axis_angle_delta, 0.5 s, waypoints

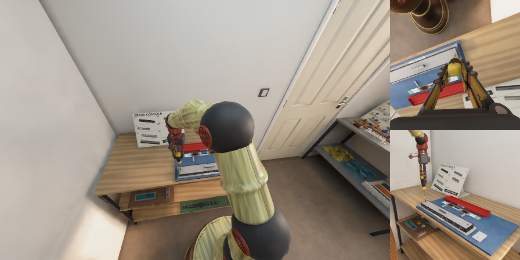R 564 63 221, -1 0 -100, 53 85 -1, 30. Camera 53 160 900, 69 -28 -67, -38 -93 0

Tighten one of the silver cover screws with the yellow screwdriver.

position: -0.4 -0.2 -0.3; rotation: -0.01 -0.01 -1.00 66.6; gripper: 0.0
